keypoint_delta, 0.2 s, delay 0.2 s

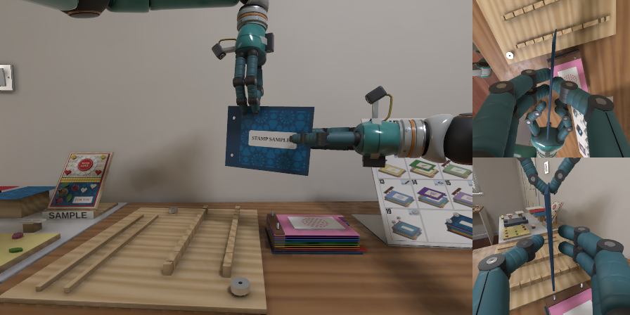R 118 -1 424, -92 0 39, 39 0 92, 17, tips 0 -17 145, 12 16 147, -12 16 147. L 30 -64 461, -1 100 -5, 39 4 92, 0, tips 0 8 145, 12 -7 146, -12 -7 147. Base. Head 36 4. Camera 212, 0 8 100, 100 0 0

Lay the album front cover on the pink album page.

R500500500506500513494500486t500508500i500492500m500492500 L500500500t500488494i500509496m500511495 B500500500
